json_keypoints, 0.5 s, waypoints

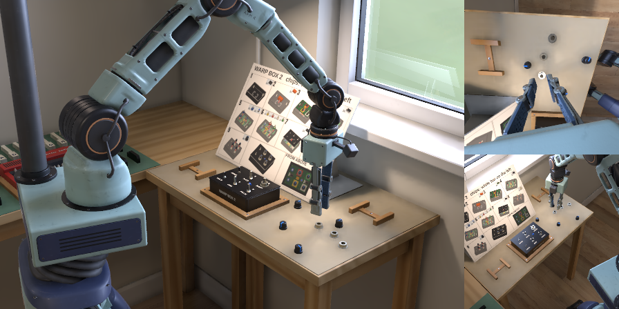R 562 40 868, 1 1 -100, -81 -59 -1, 28. Base. Camera -163 -1256 1650, 33 85 -41, 93 -36 0
{"arm": {"points": [561.4, 38.8, 988.3, 582.0, 53.7, 868.6, 542.7, 25.4, 868.1]}, "base": [0.0, 0.0, 0.000]}

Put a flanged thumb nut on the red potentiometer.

{"arm": {"points": [561.3, 38.7, 946.3, 582.0, 53.7, 826.6, 542.7, 25.4, 826.1]}, "base": [0.3, 0.1, 0.000]}
